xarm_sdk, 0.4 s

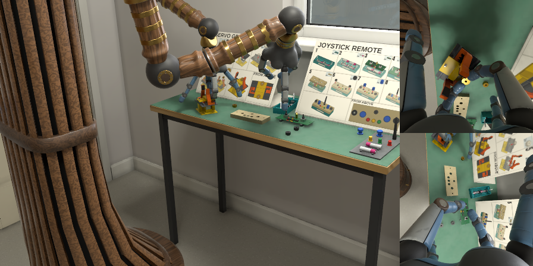R 622 -306 198, 38 51 -77, 80 -60 0, 14, tips 0 -17 178, 146 0 157, 0 17 179, -146 0 158. L 611 19 57, 2 1 -100, 54 84 1, 14, tips 0 15 162, 129 0 171, -1 -18 162, -116 0 177. Base. Camera -637 -1315 629, 61 70 -37, 74 -67 -6
right.set_servo_cartesian([622.0, -305.9, 198.3, -179.8, -39.7, 52.7])
right.set_gripper_position(61)
right.move_thumb(0.0, -16.9, 178.3)
right.move_index(146.1, 0.0, 157.2)
right.move_middle(0.4, 16.7, 178.7)
right.move_ring(-145.8, 0.0, 157.6)
left.set_servo_cartesian([611.0, 18.5, 57.1, 179.2, 0.6, 147.5])
left.set_gripper_position(61)
left.move_thumb(0.0, 15.5, 162.2)
left.move_index(129.2, 0.2, 171.0)
left.move_middle(-0.6, -18.2, 162.3)
left.move_ring(-115.5, 0.3, 176.5)
base.move(0.0, 0.0, 0.0)

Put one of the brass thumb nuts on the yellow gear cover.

right.set_servo_cartesian([622.2, -305.7, 198.3, -179.7, -39.7, 52.7])
right.set_gripper_position(60)
right.move_thumb(0.0, -16.3, 178.6)
right.move_index(145.6, 0.0, 157.0)
right.move_middle(0.4, 16.2, 178.8)
right.move_ring(-145.5, 0.0, 157.7)
left.set_servo_cartesian([611.1, 17.8, 56.3, 179.2, 0.5, 144.0])
left.set_gripper_position(62)
left.move_thumb(0.0, 16.6, 162.2)
left.move_index(128.9, 0.2, 171.4)
left.move_middle(-0.7, -19.1, 162.2)
left.move_ring(-115.6, 0.3, 176.5)
